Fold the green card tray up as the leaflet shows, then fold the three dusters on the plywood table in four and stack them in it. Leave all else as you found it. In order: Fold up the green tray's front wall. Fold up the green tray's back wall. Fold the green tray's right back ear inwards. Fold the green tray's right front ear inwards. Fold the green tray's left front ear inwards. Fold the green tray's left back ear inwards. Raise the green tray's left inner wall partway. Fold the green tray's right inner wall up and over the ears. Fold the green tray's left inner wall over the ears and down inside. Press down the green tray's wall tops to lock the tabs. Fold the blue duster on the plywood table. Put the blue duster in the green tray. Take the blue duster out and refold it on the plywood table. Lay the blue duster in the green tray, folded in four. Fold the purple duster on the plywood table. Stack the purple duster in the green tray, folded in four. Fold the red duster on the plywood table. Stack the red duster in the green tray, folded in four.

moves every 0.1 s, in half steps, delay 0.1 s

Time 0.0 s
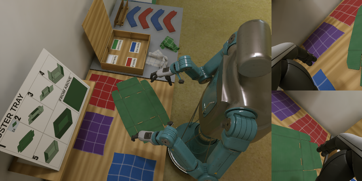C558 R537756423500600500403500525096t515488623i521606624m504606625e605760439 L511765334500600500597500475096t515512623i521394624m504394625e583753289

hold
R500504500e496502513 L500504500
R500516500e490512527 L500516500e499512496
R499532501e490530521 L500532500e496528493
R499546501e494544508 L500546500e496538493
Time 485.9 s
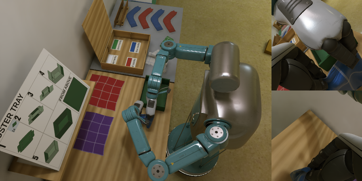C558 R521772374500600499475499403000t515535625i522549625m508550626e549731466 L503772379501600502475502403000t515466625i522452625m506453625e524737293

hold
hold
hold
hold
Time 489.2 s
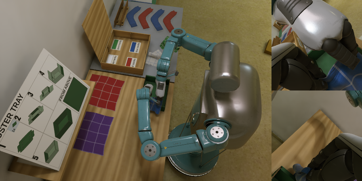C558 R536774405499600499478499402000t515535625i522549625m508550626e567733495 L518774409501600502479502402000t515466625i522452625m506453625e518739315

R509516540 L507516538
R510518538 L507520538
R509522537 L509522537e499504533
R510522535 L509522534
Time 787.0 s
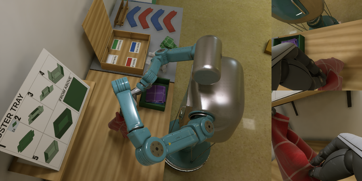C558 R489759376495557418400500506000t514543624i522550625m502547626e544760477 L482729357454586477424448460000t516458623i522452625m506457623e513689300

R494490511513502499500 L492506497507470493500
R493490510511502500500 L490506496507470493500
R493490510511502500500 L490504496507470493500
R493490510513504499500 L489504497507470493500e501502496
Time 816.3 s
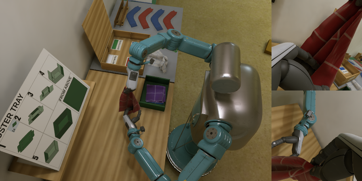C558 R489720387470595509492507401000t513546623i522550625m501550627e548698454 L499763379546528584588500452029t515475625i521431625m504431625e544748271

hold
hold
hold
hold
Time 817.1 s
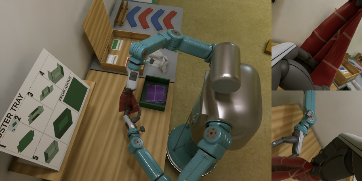C558 R489720387470595509492507401000t513546623i522550625m501550627e548698454 L499763379546528584588500452029t515475625i521431625m504431625e544748271

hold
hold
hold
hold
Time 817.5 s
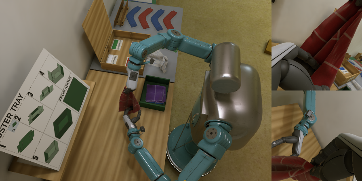C558 R489720387470595509492507401000t513546623i522550625m501550627e548698454 L499763379546528584588500452029t515475625i521431625m504431625e544748271

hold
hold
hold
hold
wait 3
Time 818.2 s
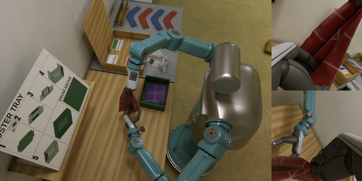C558 R489720387470595509492507401000t513546623i522550625m501550627e548698454 L499763379546528584588500452029t515475625i521431625m504431625e544748271

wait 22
Lt500494500i500505500m500505500
L497502503
Lt500494500i500505500m500505500
L496502504t500495500i500505500m500505500
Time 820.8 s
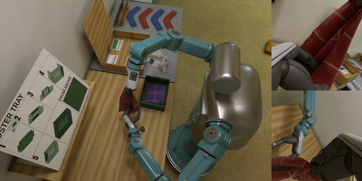C558 R489720387470595509492507401000t513546623i522550625m501550627e548698454 L499763379546528584588500452022t515472625i521435625m504434625e544749272

Lt500495500i500505500m500505500
L499502504t500495500i500505500m500505500
L497502503t500495500i500506500m500506500
L496502504t500495500i500506500m500506500
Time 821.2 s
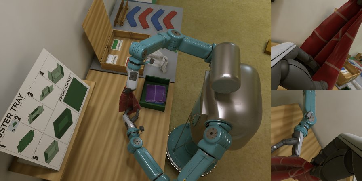C558 R489720387470595509492507401000t513546623i522550625m501550627e548698454 L498764380546528584588500452010t515466625i521440626m504440626e544749272

Lt500495500i500506500m500506500
Lt500495500i500506500m500506500
Lt500495500i500506499m500506500
Lt500493499i500507498m500506499
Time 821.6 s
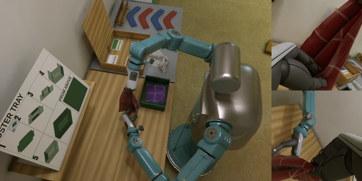C558 R489720387470595509492507401000t513546623i522550625m501550627e548698454 L498764380546528584588500452000t515461625i521446626m504446626e543749273

Lt500493499
Lt500492497
Lt501481493i498514495m501507497
Lt503471487i497521491m501510495
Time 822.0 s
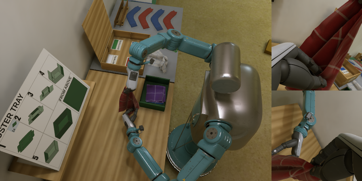C558 R489720387470595509492507401000t513546623i522550625m501550627e548698454 L498764380546528584588500452000t515460626i522448626m503451626e543749273

Lt503468485i497522490m501511494
hold
Lt503468485i497521490
hold
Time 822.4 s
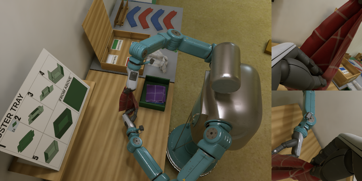C558 R489720387470595509492507401000t513546623i522550625m501550627e548698454 L498764380546528584588500452000t516459625i522450625m505453625e543749273

hold
hold
hold
hold
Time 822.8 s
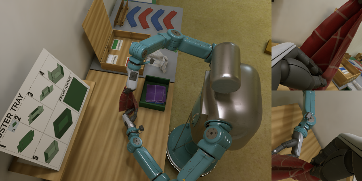C558 R489720387470595509492507401000t513546623i522550625m501550627e548698454 L498764380546528584588500452000t516459625i522451625m507453626e543749273

hold
hold
hold
hold
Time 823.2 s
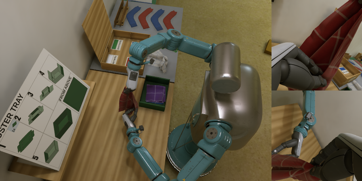C558 R489720387470595509492507401000t513546623i522550625m501550627e548698454 L498764380546528584588500452000t516459625i522451625m507453626e543749273

hold
hold
hold
hold
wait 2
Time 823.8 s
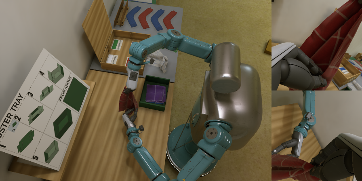C558 R489720387470595509492507401000t513546623i522550625m501550627e548698454 L498764380546528584588500452000t516459625i522451625m507453626e543749273

hold
hold
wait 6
R500500500499512499500e504490504 L494496489494498503500e499480490
R499500499497524497500 L486492477489496506500e499468484
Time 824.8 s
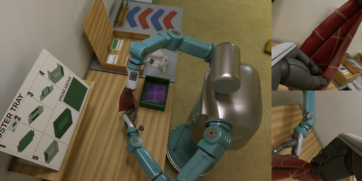C558 R489720387470595509492507401000t513546623i522550625m501550627e548698454 L498764380546528584588500452000t516459625i522451625m507453626e543749273

R499500501497528497500 L483490472487496507500e499466484
R497502503499530496500 L483492472486496506500
R497504503499530496500 L482490473484496507500
R497502500497530497500 L482488476484498507500
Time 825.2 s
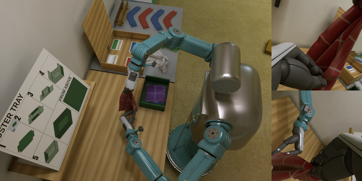C558 R489721387473596512476506403000t513546623i522550626m501550627e550696455 L495763376543536583589500454000t516459625i522451625m507453626e543743270

R496502501497530497500 L482488476486498509500
R494502503497530497500 L482488476484496507500
R496502501497528497500 L480486477484496507500
R497504503497528497500 L482484479483496509500
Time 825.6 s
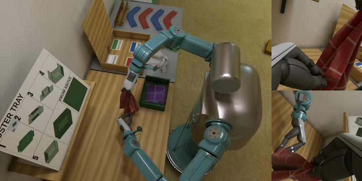C558 R488721388479596516455505411000t513546623i522550626m501550627e550694455 L490761370539547579590500456000t516459625i522451625m507453625e543737268

R496504504497530497500 L480486477482496507500
R496504504496530499500e506486500 L480484480482498507500
R496504504496530499500 L480482480480498509500
R496504504494530497500 L479482482480496509500
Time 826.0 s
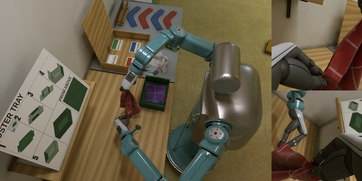C558 R487722389485597518435504424000t513546623i522550626m501550627e551692455 L486758365533560573591499459000t516459625i521451625m507453625e542733267

R496506504494530497500 L479482482480496509500
R494506506496528499500 L479482482482496507500
R493506507496528499500t505524488 L480480483483496509500
R492506506494530500500 L479480484482496510500
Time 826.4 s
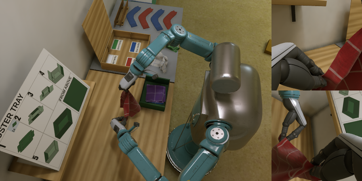C558 R487723390491598517420503440000t513546623i522550626m501550627e551691454 L481755361527571564592499462000t516459625i521451625m507453625e540729268

R492506506494530500500 L479482484480496509500
R493508504494530497500 L479484484479496507500
R492510506494530497500 L480482486477496509500
R489512506494528500500e501492490 L479480487477496509500
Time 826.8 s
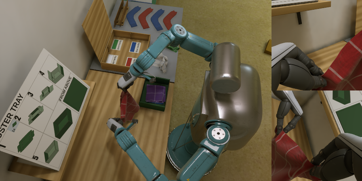C558 R485725391495599514409502458000t513546623i522550626m501550627e551690452 L476751357521581555594500465000t516459625i521451625m507453625e538726270

R487512507494528500500 L479480487476496507500
R487514507494530500500 L479482487476496507500
R484518507494530500500 L477484489477496509500
R483518506496530501500 L479484490479496507500
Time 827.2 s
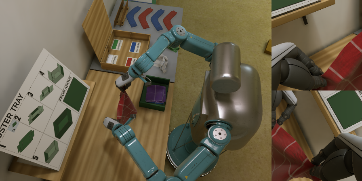C558 R483727392498599511403501476000t513546623i522550626m501550627e551689450 L472748354516589542594499467000t516459625i521451625m507453625e535722273

R482520507496530501500 L479486493479496507500
R482522507494528500500 L480488494477496509500
R480524509493526501500 L480492497476496507500
R480526509494524503500e487528490 L482492499477496506500
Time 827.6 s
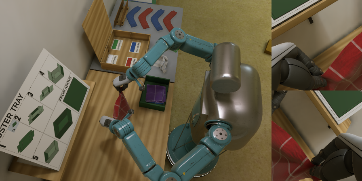C558 R479732393500600507400500500000t513546623i522550626m501549627e550691447 L467745351508596526595500470000t516459625i521451625m507453625e531719277

R482530507496522501500 L480492500477496506500
R480534506494520500500 L480494500476496507500
R476536507494520500500 L482496501476496507500
R477534509494518503500 L486498503479496507500
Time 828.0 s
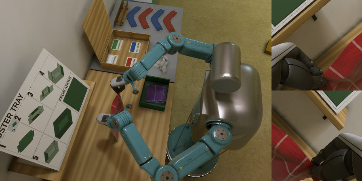C558 R475738395501600503401500517000t513546623i522550626m501549627e548697444 L462743350503599510596499473000t516459625i521451625m507454624e527716283

R487522504 L492498503487498504500e493486513
R496508501499504501500
L500498500
hold
